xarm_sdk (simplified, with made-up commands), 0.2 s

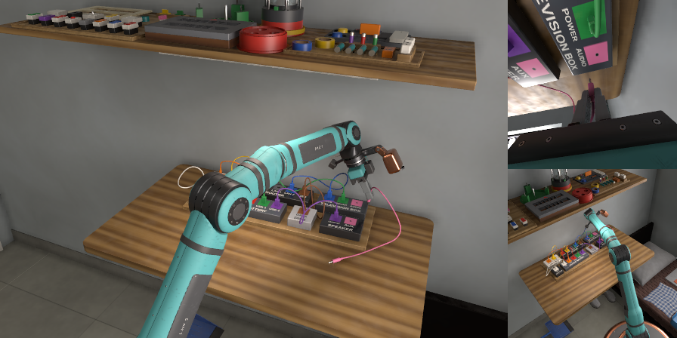R 968 -186 104, 13 -45 -88, 96 27 0, 10. Base. Camera -248 -594 864, 71 52 -48, 59 -81 1
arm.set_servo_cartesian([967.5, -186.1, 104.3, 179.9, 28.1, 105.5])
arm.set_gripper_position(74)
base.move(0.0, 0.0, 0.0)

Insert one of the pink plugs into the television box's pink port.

arm.set_servo_cartesian([976.5, -151.5, 110.7, 180.0, 30.6, 105.6])
arm.set_gripper_position(2)
